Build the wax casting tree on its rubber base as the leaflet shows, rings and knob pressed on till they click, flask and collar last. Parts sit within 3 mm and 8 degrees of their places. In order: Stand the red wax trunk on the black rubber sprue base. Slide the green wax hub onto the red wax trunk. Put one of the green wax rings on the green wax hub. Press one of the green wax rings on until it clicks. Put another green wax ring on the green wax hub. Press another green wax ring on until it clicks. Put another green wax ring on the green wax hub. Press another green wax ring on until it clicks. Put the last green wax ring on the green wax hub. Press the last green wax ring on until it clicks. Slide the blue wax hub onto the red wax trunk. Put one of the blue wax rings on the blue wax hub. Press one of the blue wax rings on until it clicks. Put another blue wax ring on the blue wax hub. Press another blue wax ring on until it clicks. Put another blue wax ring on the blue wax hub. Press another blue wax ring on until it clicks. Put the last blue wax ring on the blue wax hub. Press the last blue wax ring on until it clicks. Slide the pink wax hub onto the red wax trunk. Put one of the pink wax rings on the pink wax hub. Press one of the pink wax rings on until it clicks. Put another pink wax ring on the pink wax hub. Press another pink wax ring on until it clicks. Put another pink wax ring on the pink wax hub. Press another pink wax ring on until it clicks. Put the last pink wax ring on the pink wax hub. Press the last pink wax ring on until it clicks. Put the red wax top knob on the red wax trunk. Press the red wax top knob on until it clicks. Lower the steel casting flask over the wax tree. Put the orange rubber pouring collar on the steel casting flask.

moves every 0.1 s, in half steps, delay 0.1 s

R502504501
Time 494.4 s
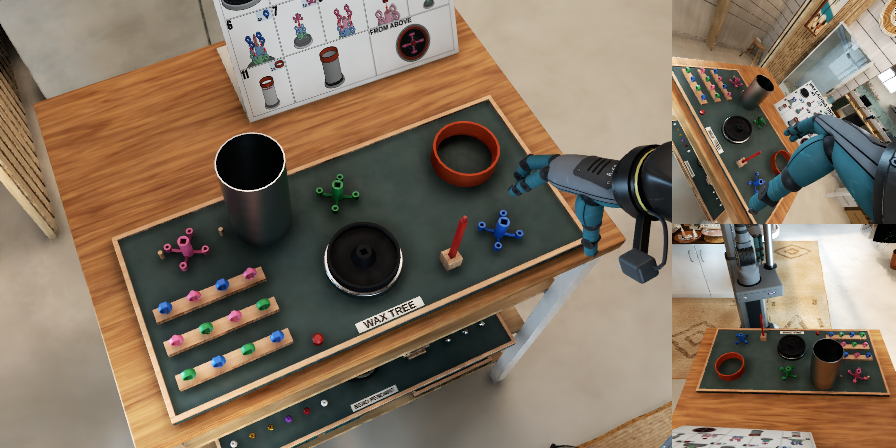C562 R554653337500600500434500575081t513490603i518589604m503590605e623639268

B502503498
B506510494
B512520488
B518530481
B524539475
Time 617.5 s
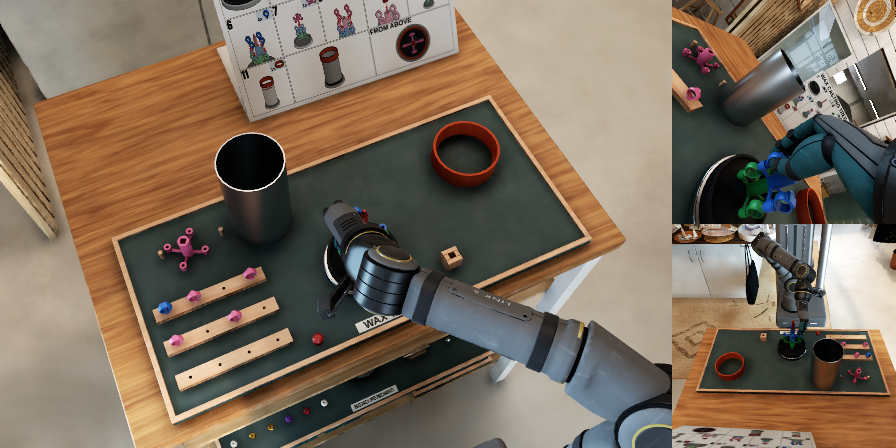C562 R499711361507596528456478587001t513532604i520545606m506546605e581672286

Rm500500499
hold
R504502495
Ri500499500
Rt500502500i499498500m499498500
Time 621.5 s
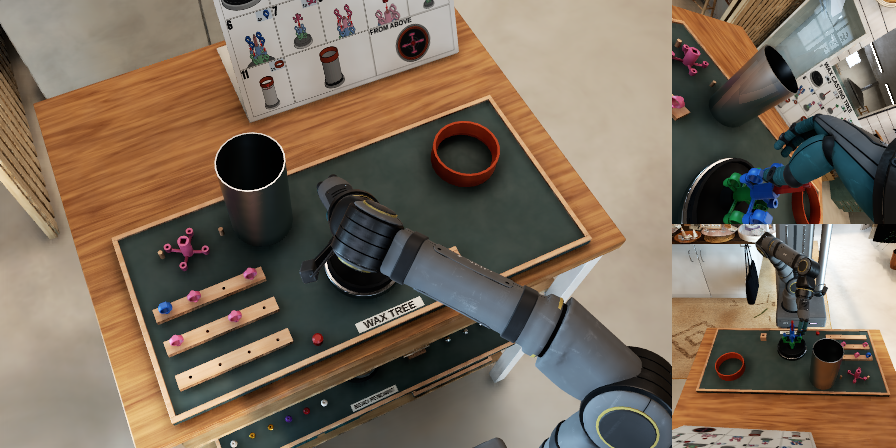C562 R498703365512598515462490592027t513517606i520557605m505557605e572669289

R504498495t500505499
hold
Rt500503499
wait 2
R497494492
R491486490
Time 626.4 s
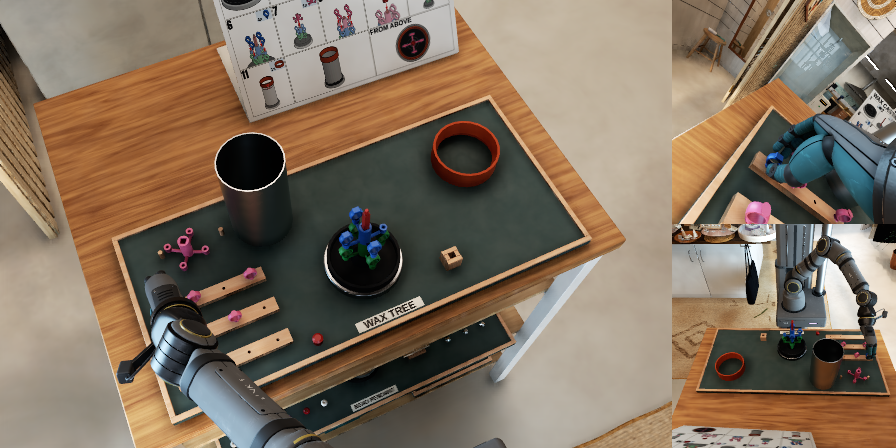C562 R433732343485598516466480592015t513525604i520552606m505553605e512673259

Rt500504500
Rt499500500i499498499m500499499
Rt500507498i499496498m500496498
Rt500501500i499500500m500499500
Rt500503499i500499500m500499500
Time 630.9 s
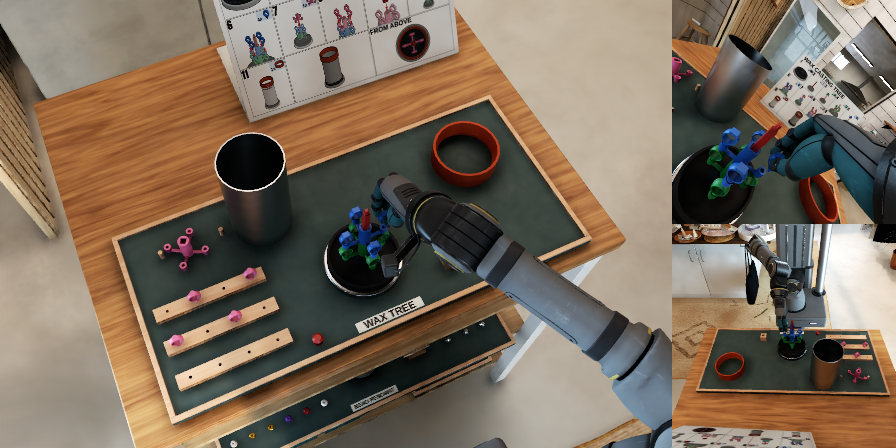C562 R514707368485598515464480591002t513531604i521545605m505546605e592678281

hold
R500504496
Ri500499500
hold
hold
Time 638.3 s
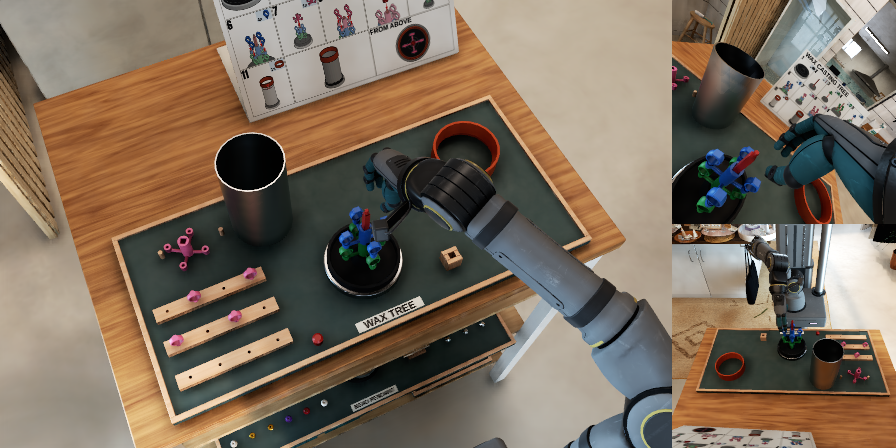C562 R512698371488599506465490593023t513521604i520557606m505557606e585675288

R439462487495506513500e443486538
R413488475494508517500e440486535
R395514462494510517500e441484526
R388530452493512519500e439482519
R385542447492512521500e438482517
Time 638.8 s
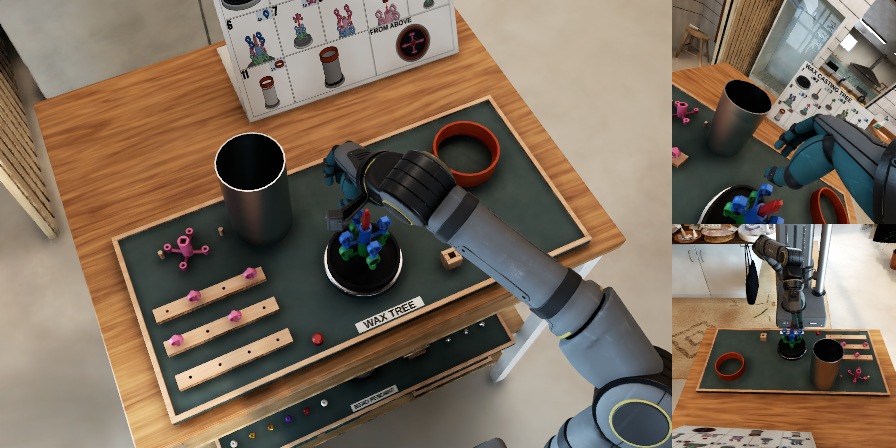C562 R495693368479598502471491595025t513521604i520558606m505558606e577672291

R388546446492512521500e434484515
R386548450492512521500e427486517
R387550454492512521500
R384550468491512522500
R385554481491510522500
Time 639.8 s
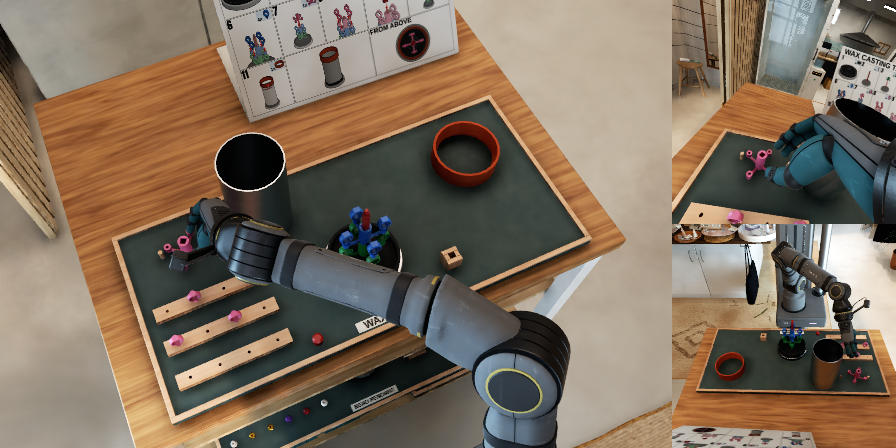C562 R445714362452587496489499599025t513521604i520558606m505558606e547670299

R469558537498506510500e457560563
R488538519
hold
hold
hold
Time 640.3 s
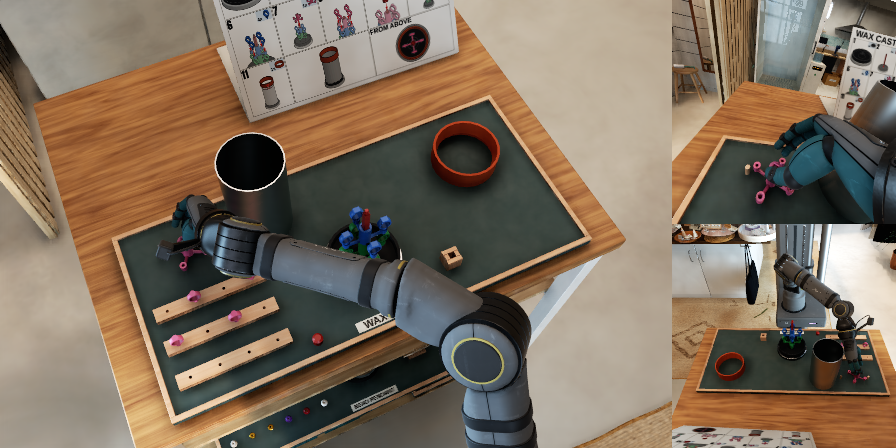C562 R438723368447585496493500600025t513521604i520558606m505558606e540678308

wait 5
R505498498
hold
hold
hold
R505516498
R506530496500498500500
R506540496
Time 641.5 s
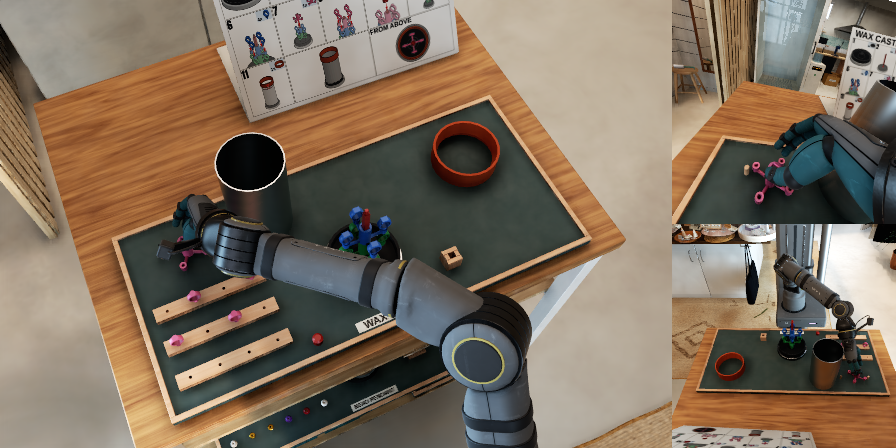C562 R438724368447585496493500600025t513521604i520558606m505558606e540678308

R503534497t500503500i500496500m500497500e489530528
R503524497t500505500i500494500m500494500e489528528
R503512497i500494500e489526524
Rt500504500i500494500m500494500e488522519
Rt500504500i500494500m500494500
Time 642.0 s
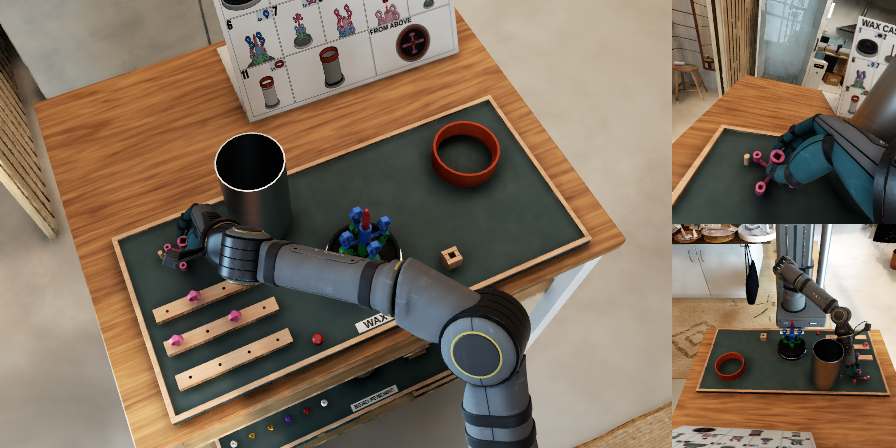C562 R438730368447585496492500600016t513524604i520553606m505553606e540679310

Rt500499500i500497500m500494500
Rt500504499i499498499m500498499
Rt501509497i499497498m500498497
Rt501512497i499496498m500498497
Rt501510497m500497498
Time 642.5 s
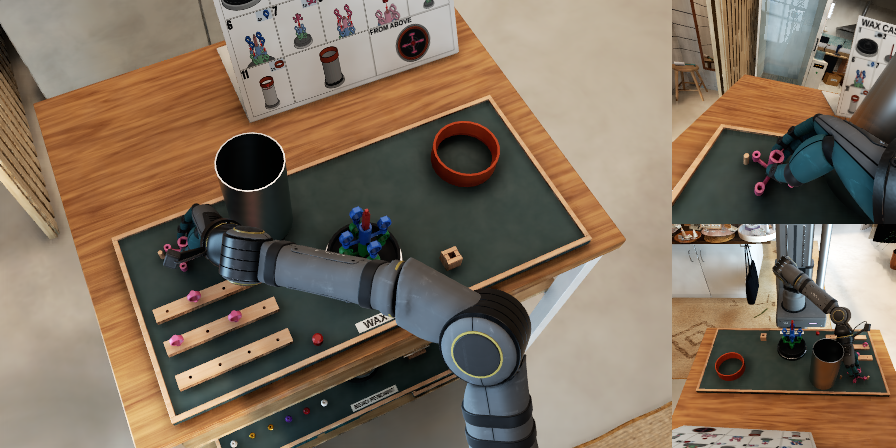C562 R438730368447585496492500600013t513524604i520550606m505550606e540679310

Rt501510498i499495499m500495499
Ri499494498
R503496497m500495498
R503480497t501510497
R504462495t501511497
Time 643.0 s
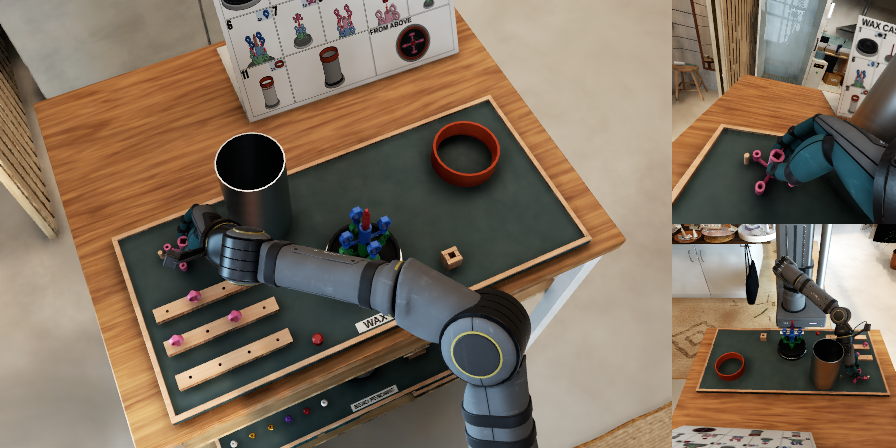C562 R438730368447585496492500600012t513526605i520550605m505550606e540679310

R511442483
R522430470
R541418454
R562412445
R583410446500494500500
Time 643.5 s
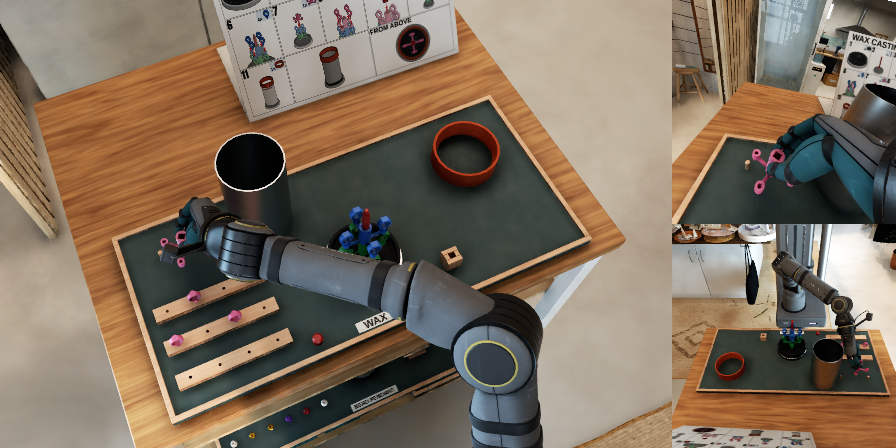C562 R441719365447585496492500600011t513526605i520550605m506550605e544675306

R598412456500488500500
R609418473501480498500e589502491
R616424487501474498500
R622430500499472497500
R628434508498470499500
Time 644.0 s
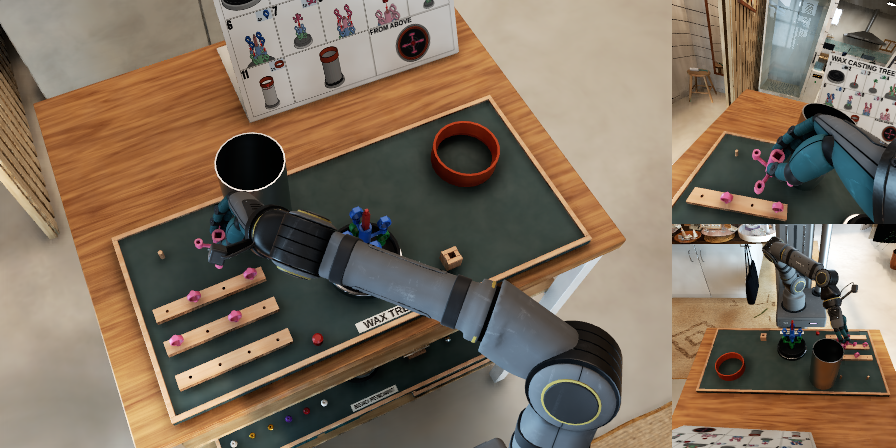C562 R459702357449585492483499599011t513526605i520550605m506550605e562669296

R627440515498470499500
R629446520500470500500e562560539
R630452524501470498500e547558540
R629458526501470498500e534556541
R624470524499472497500e522548536
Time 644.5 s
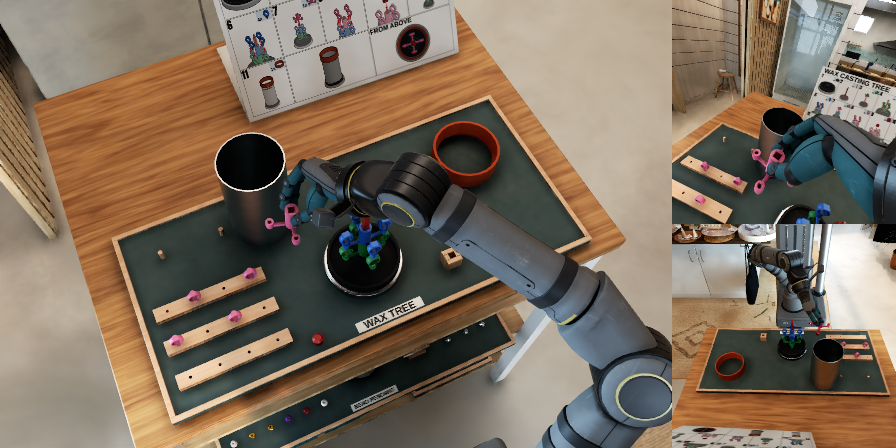C562 R485689360452586482463499593011t513526605i520550605m506550605e581679299

R613482518499474497500e516542532
R586504512499482497500
R556518505500488500500
R528522500500494500500
hold
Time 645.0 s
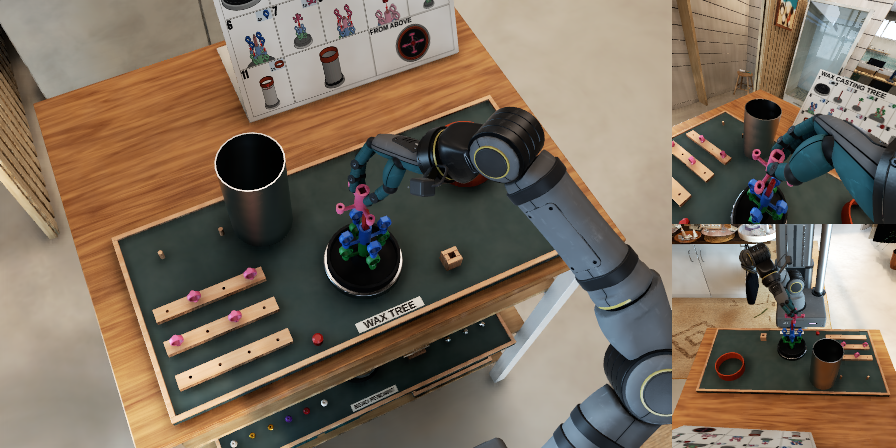C562 R506685364457587474448499585011t513526605i520550605m506550605e588687301

hold
hold
hold
R501502496
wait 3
R501502496
R500504496t502512496
hold
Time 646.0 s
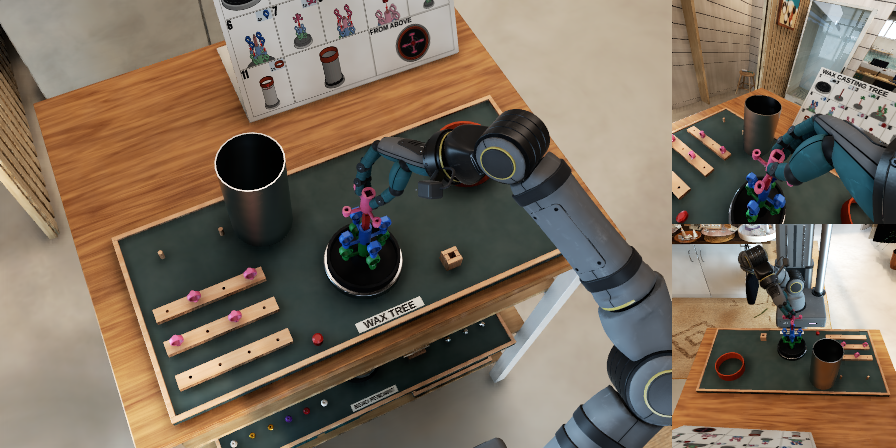C562 R508687364458587474447500585011t513526605i520550605m506550605e589688301

hold
hold
R502506494500498496500
R502510494498498493500
R502516494
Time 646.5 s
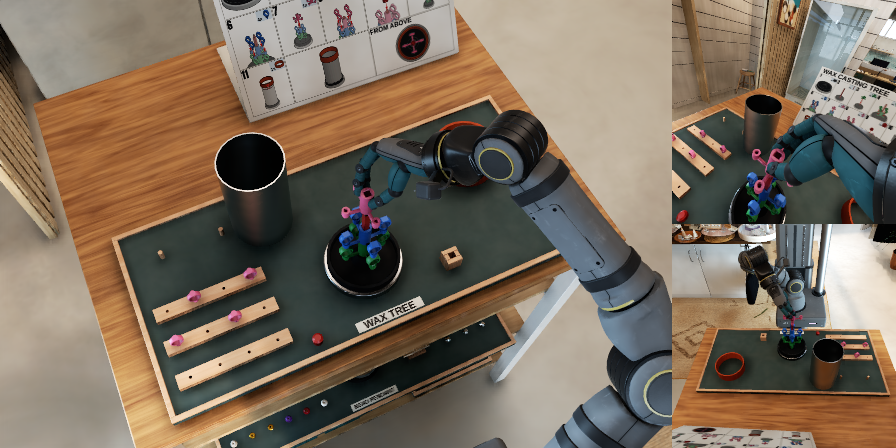C562 R507688364459587474447500585011t513526604i521550605m506550605e589688301

R501518496
R503520497
R503522497
R503522497
R501520496
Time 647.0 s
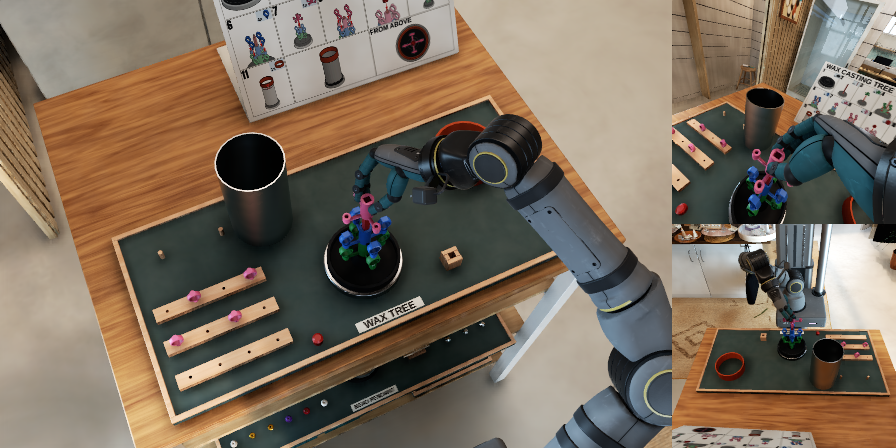C562 R507691364461588473446502584011t513526604i521550605m506550605e590688301

R501514496
hold
hold
hold
R501516496
R501528496
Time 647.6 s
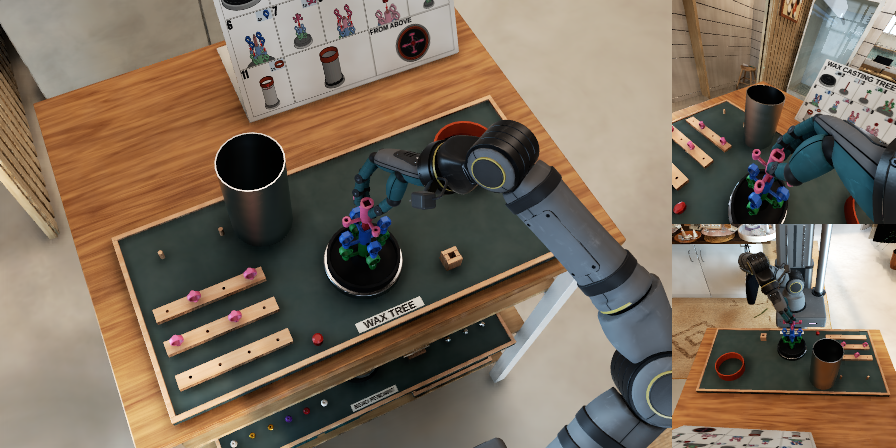C562 R507693364461588473446502584011t513526604i521550605m506550605e591689301

R501536496
R502532494500500500500
R502526494e494514521
R501520496
R503514497
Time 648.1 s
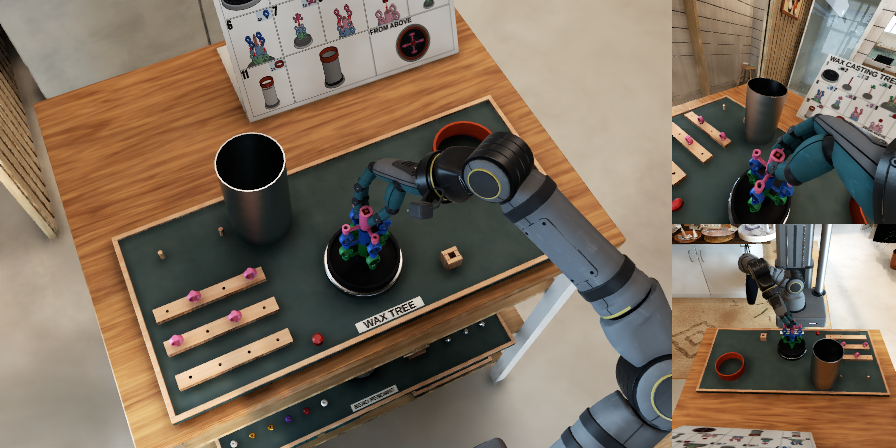C562 R507699364461588473446502584011t513526604i521550605m506550605e593691300

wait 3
Rt500508498i499496499m500496499
R501500496t500503500i500499500m500499500
Rt500499500i500501500m500501500
Rt500499500i500501500m500501500
Rt500498500i500502500m500502500
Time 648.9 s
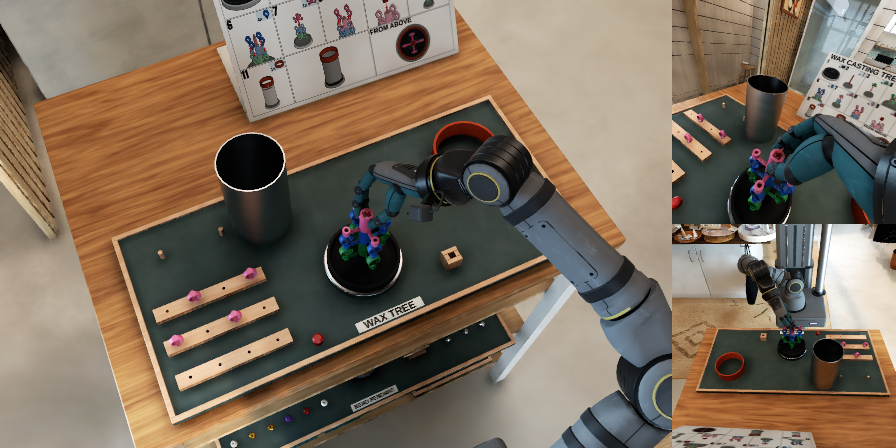C562 R507701364461588473446502584014t513525605i521551606m506551606e593692301

Rt500498500i500502500m500503500
Rt500497500i500503500m500504500
Rt500498500i500504500m500504500
Rt500499500
Ri499502500
hold
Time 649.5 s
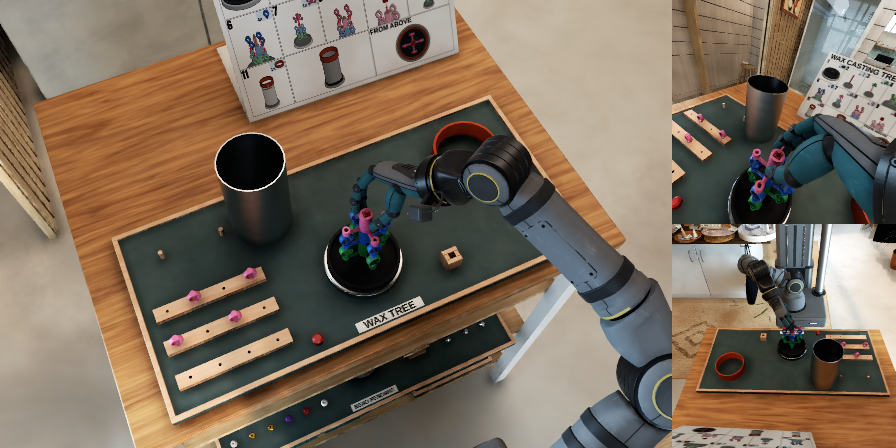C562 R507701364461588473446502584022t513522605i521556606m506556606e593692301

R503498497
R510484502
R515468506500498500500
R513458505503494499500
R503456497508486497500t500498500i500502500m500502500
R479470481515476495500i500503500
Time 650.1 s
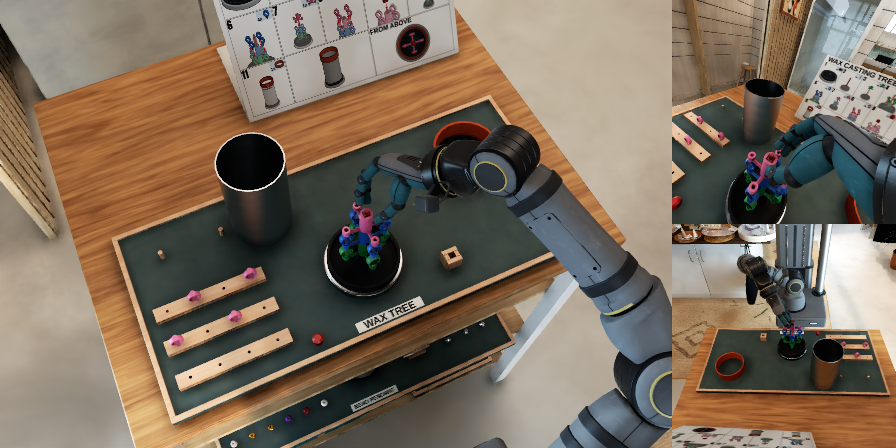C562 R509696365461588473446502584022t513522605i520557606m506557606e592691301

R457486468520468493500
R441506458521464491500e461504539
R434518455523462492500
R434528455523460492500
R433536457523460492500
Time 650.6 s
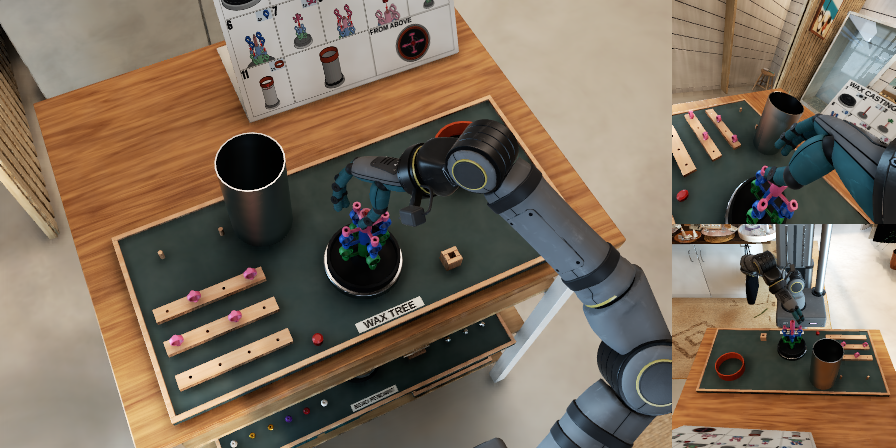C562 R501694360472593477429496570026t513520605i520559606m506559606e587690305

R436540460523460492500
R437544463523460492500
R438546465523460492500e455518545
R438548465523460492500
R438550465523460492500
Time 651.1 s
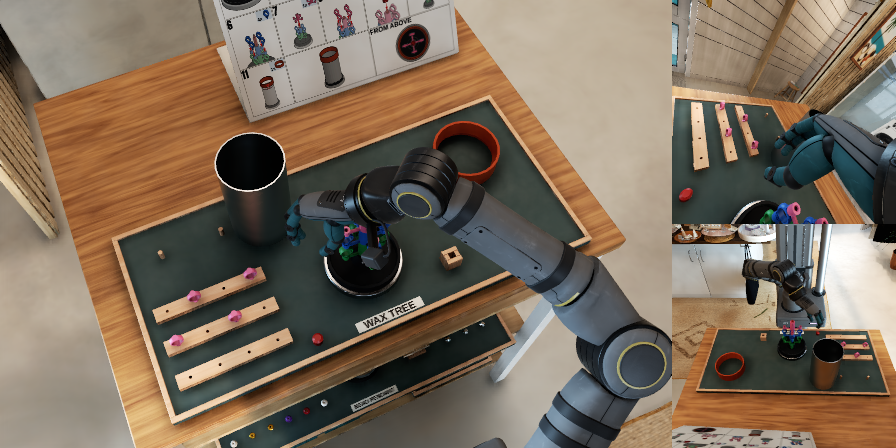C562 R487702352484598487411492545027t513520605i520559606m506559606e582691310

R438550465523460492500
R439552468523460492500
R439550468523460492500
R441552469523460492500e440524539
R440550466523460492500
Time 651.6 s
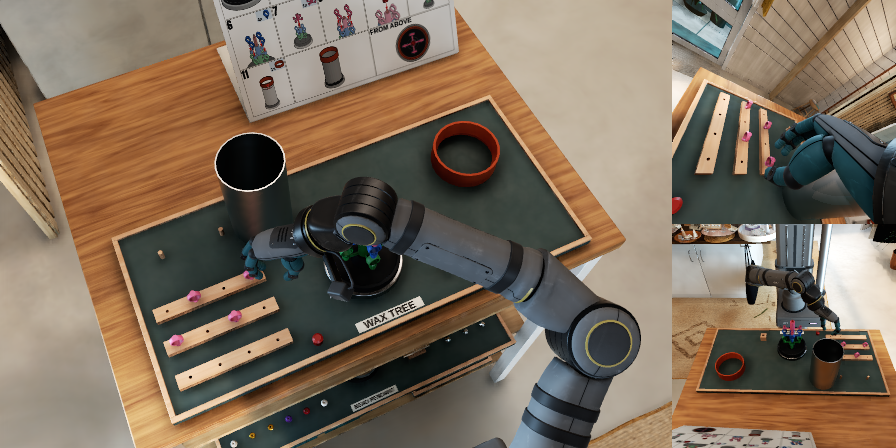C562 R474712347493600500401493515027t513520605i520559606m506559606e574693316

R441550469522460493500
R445548470522462493500
R456542475517470496500
R467536479512480496500
R482522486507490498500
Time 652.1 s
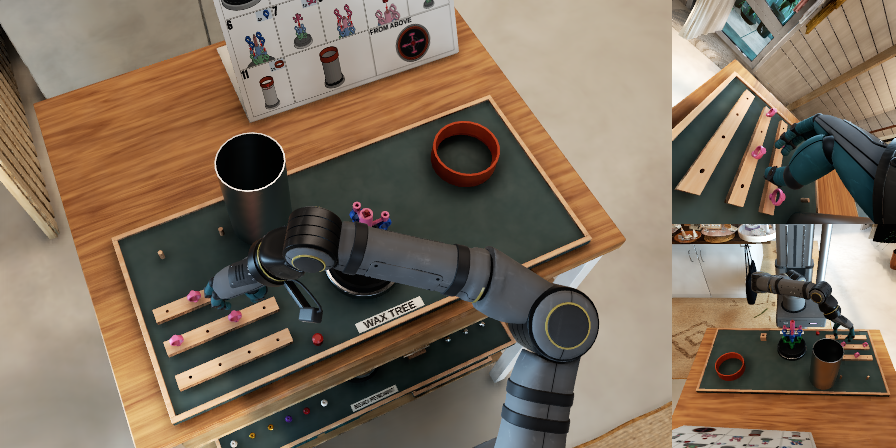C562 R461723341497599514401499486027t513520605i520559606m506559606e564696321

hold
hold
hold
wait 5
R504500500
hold
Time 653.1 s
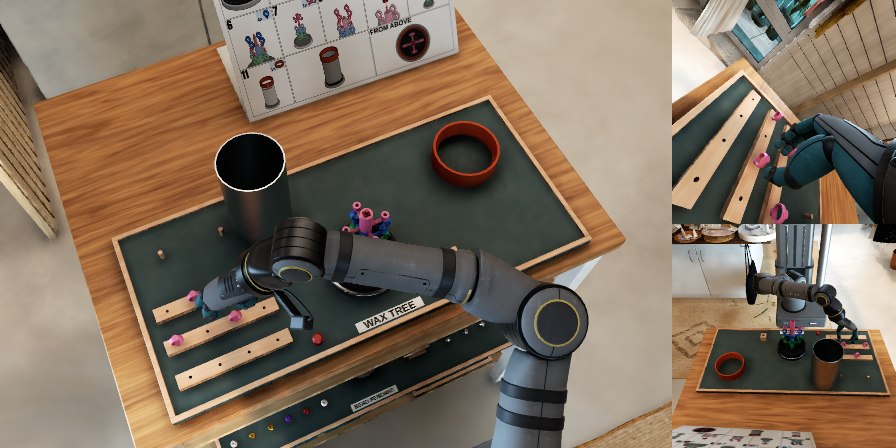C562 R459725340497599517402500482027t513520605i520559606m506559606e562696322

hold
R503500497
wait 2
R503516497
R503530497
R503538497
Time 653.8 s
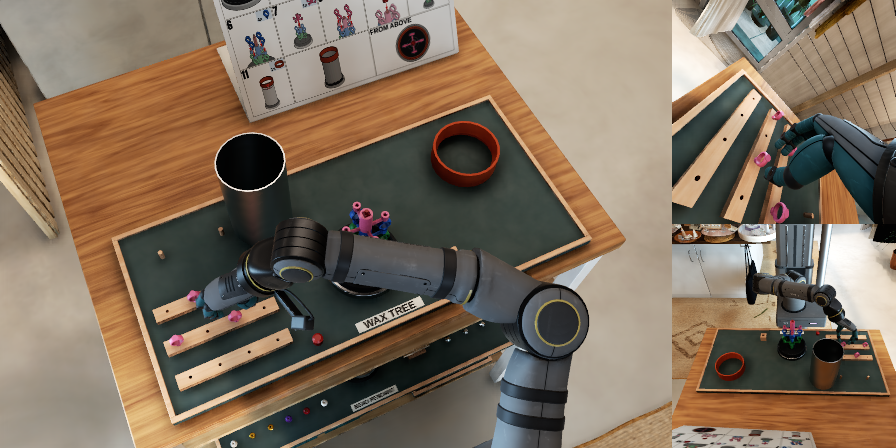C562 R459727340497599517402500482027t513520605i520559606m506559606e562696322

R501532496t500504500i500496500m500496500
R501522496t500505499i500497499m500497499
Rt501515496i499492498m499493497
R503506497t500502500i500498500m500498500
Rt501509498i500494499m500495499
